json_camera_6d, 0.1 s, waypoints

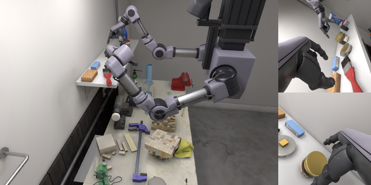R -157 -352 1340, -3 87 50, -100 0 -6, 72, tips 15 -12 123, 26 105 125, 5 44 75, -11 40 66, -27 38 60. L -150 -164 1048, -47 45 76, 5 87 -49, 31, tips 15 -15 125, 23 -77 126, 5 -43 74, -11 -40 66, -27 -38 60. Base. Camera 941, 1 -85 -52
{"right": {"position": [-0.157, -0.352, 1.340], "rotation": [0.058, 0.496, -0.866, -0.998, 0.005, -0.065], "gripper": 0.072, "thumb": [0.015, -0.012, 0.123], "index": [0.026, 0.105, 0.125], "middle": [0.005, 0.044, 0.075], "ring": [-0.011, 0.040, 0.066], "little": [-0.027, 0.038, 0.060]}, "left": {"position": [-0.150, -0.164, 1.048], "rotation": [0.880, 0.195, 0.433, 0.048, 0.871, -0.490], "gripper": 0.031, "thumb": [0.015, -0.015, 0.125], "index": [0.023, -0.077, 0.126], "middle": [0.005, -0.043, 0.074], "ring": [-0.011, -0.040, 0.066], "little": [-0.027, -0.038, 0.060]}, "base": [0.000, 0.000, 0.000]}

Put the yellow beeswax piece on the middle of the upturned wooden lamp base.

{"right": {"position": [-0.160, -0.346, 1.335], "rotation": [0.051, 0.523, -0.851, -0.999, 0.019, -0.048], "gripper": 0.071, "thumb": [0.015, -0.012, 0.123], "index": [0.026, 0.104, 0.124], "middle": [0.005, 0.044, 0.074], "ring": [-0.011, 0.040, 0.066], "little": [-0.027, 0.038, 0.060]}, "left": {"position": [-0.174, -0.236, 1.146], "rotation": [0.866, 0.330, 0.376, -0.018, 0.771, -0.636], "gripper": 0.031, "thumb": [0.015, -0.014, 0.125], "index": [0.023, -0.077, 0.126], "middle": [0.005, -0.043, 0.074], "ring": [-0.011, -0.040, 0.066], "little": [-0.027, -0.038, 0.060]}, "base": [0.000, 0.000, 0.000]}
